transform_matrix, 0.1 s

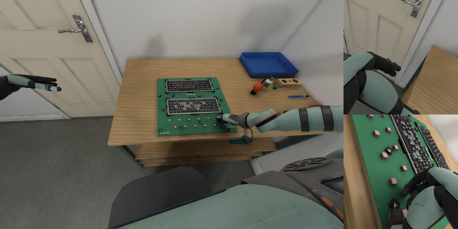R 317 -349 834, 0 0 -100, 91 42 0, 13, tips 14 21 91, 15 57 91, 5 37 63. L 465 240 1102, 27 -78 -57, -79 -52 33, 81, tips 13 10 103, 18 -89 104, 3 -89 105. Camera 126 -20 1360, 51 -16 -84, -26 -97 3
right matrix: -0.416 0.910 0.000 0.317 0.910 0.416 0.001 -0.349 0.000 0.001 -1.000 0.834; gripper: 0.013; thumb: 0.014 0.021 0.091; index: 0.015 0.057 0.091; middle: 0.005 0.037 0.063
left matrix: 0.546 -0.792 0.273 0.465 -0.361 -0.517 -0.776 0.240 0.756 0.326 -0.568 1.102; gripper: 0.081; thumb: 0.013 0.010 0.103; index: 0.018 -0.089 0.104; middle: 0.003 -0.089 0.105

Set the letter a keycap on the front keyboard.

right matrix: -0.415 0.910 0.000 0.317 0.910 0.415 0.001 -0.349 0.001 0.000 -1.000 0.828; thumb: 0.014 0.021 0.090; index: 0.014 0.058 0.091; middle: 0.005 0.037 0.062
left matrix: 0.547 -0.791 0.273 0.465 -0.360 -0.517 -0.776 0.240 0.756 0.326 -0.568 1.102
